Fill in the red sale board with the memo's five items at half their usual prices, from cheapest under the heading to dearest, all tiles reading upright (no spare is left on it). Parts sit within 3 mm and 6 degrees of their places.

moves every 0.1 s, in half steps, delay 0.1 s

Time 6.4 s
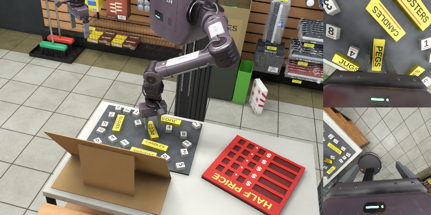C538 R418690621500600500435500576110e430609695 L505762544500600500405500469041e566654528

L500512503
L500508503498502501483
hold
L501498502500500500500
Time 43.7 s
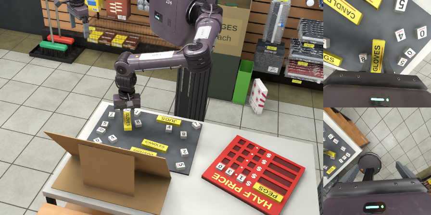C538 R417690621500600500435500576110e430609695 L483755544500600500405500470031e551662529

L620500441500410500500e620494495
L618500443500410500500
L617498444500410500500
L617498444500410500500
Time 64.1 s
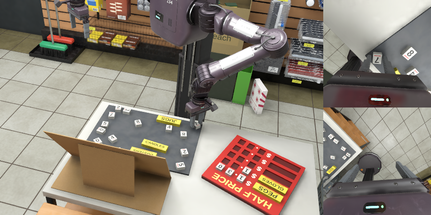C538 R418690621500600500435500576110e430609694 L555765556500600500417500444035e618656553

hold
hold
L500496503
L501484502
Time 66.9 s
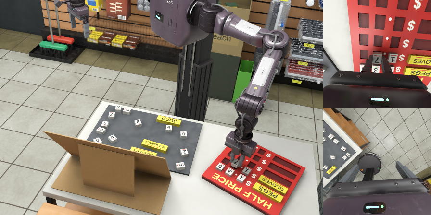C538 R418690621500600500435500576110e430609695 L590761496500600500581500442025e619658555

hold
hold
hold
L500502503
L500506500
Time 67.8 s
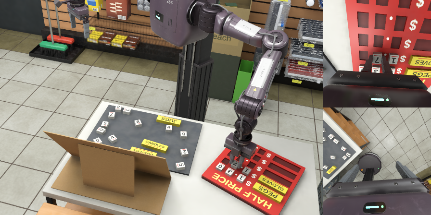C538 R418690621500600500435500576110e430609695 L590764496500600500581500441025e618658554

L501502502
hold
hold
L500498503500500500510
L500498503500500500506
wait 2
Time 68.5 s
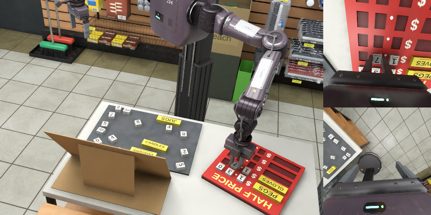C538 R418690621500600500435500576110e430609695 L590764495500600500581500442025e618658554

hold
hold
L501490502
L501476502
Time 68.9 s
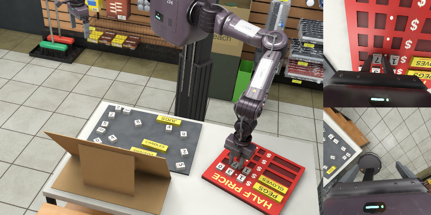C538 R418690621500600500435500576110e430609695 L590764496500600501581500441031e618658554

L495466504499502498504
L484464503499506498500
L462472500500512500500
L436486498500522500500
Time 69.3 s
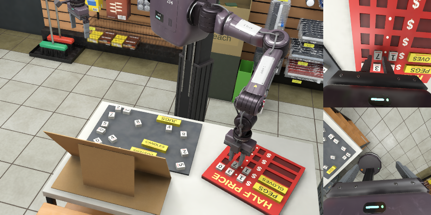C538 R418690621500600500435500576110e430609695 L588757495500600500579500439031e619657554

L409496496500532500500
L390498494500540500500
L377498494500544500500
L374498497500546500500
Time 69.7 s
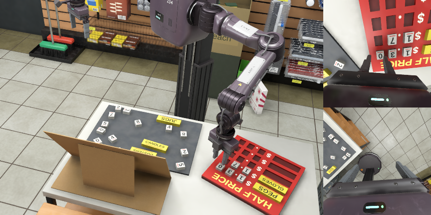C538 R418690621500600500435500576110e430609694 L570757494500600500564500423035e612657547

L384498496500544500500
L399498497500536500500e426496457
L422498499498528501500e438494465
L446496497498520501500
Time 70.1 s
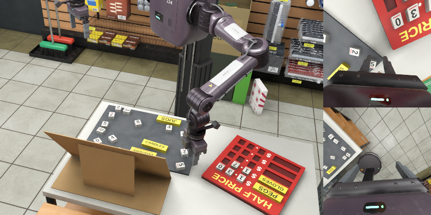C538 R418690621500600500435500576110e430609695 L544757493501600500535500406035e595657536

L467502501501512502500
L484510503501506502500
L494512502
L500510503
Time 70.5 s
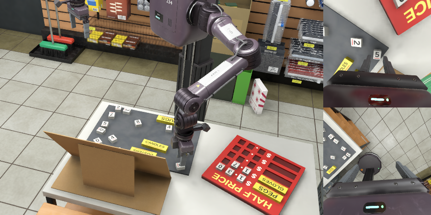C538 R418690621500600500435500576110e430609695 L535758492500600501525501403035e588657533

hold
hold
L500498503
hold
hold
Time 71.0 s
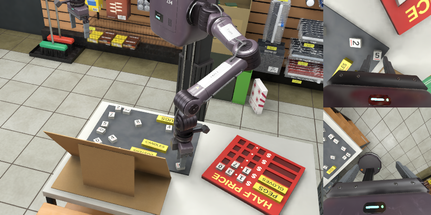C538 R418690621500600500435500576110e430609695 L535760492500600500525501403035e588658533

L500506503
L500514503
L500518503
L501518502
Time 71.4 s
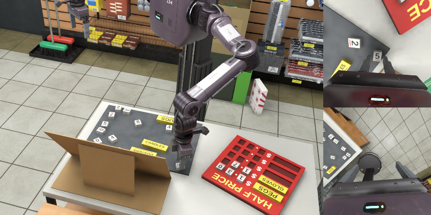C538 R418690621500600500435500576110e430609695 L535762492500600500525500403035e587658532

L500512503
L500506503497500500483
hold
L501498504500500500500
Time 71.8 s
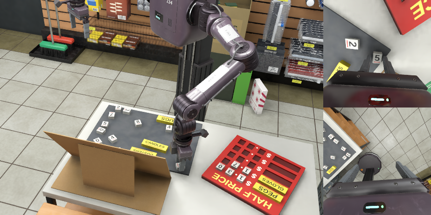C538 R418690621500600500435500576110e430609695 L535765492500600500525500403035e586659532

hold
hold
L501498502
L501496502
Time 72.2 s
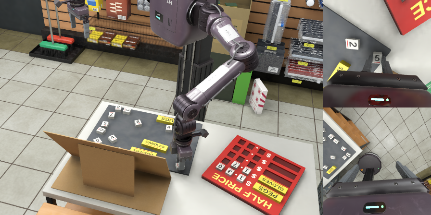C538 R418690621500600500435500576110e430609695 L535765492500600500525500403025e586659532

L500484503
L501468504500502500490
L507460505500508500500
L514460504500518500500
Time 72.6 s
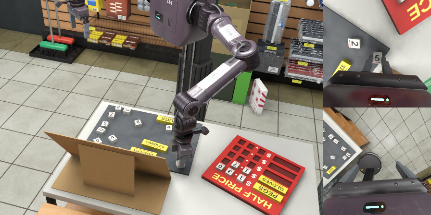C538 R418690621500600500435500576110e430609695 L535760492500600500522500403025e589658533

L523470507500536500500
L536482509500554500500
L549492512500572500500
L558498515500584500500
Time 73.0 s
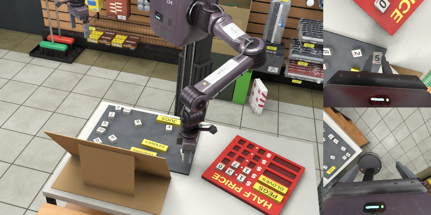C538 R418690621500600500435500576110e430609695 L541755493500600500490500401025e594657535

L562498516500588500500
L561498515500590500500
L559498516499590498500
L559498516499592498500
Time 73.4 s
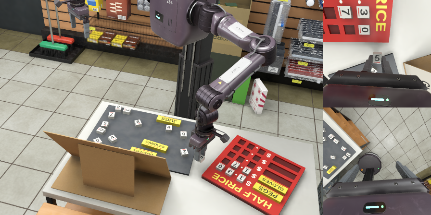C538 R418690621500600500435500576110e430609695 L557755497500600500423500436025e607657543

L561498515500592500500
L561498515500592500500e535506533
L561498515500592500500e533508535
L559498516500590500500e529508533
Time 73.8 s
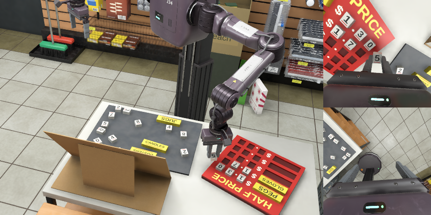C538 R418690621500600500435500576110e430609695 L569755499500600500400500493025e614658549

L553498514500578500500
L543500512500566500500
L533508509500550500500
L521514506500532500500
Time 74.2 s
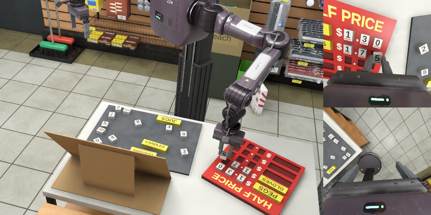C538 R418690621500600500435500576110e430609694 L580756501500600500412500547025e620659556

L511518504500518500500
L505518503499510498500
L503514503
L501508504500500500500
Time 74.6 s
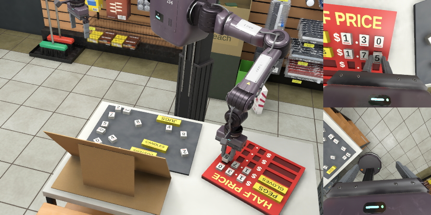C538 R418690621500600500435500576110e430609694 L582760502500600500419500558025e620658556

L500502503
hold
hold
L501502504
L501506504
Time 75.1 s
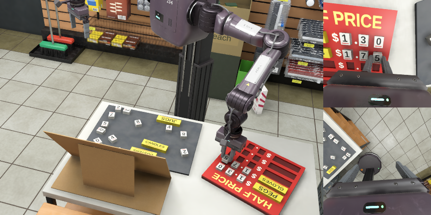C538 R418690621500600500435500576110e430609695 L582761502500600500419500558025e620658556

L501508504
L501508504
L500506503
L501504502
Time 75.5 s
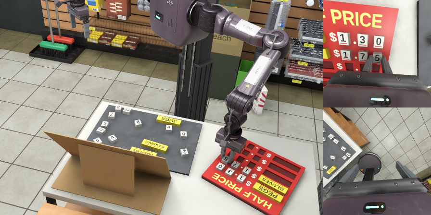C538 R418690621500600500435500576110e430609694 L582763502500600500419500558025e619658555

L501502502
hold
L500498503
hold
L500498503500500500510
L500498503500500500506
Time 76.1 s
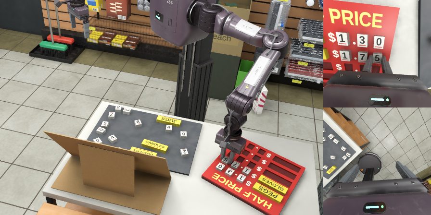C538 R418690621500600500435500576110e430609694 L582764502500600500419500558025e619658555

hold
hold
L500496503
L500482503
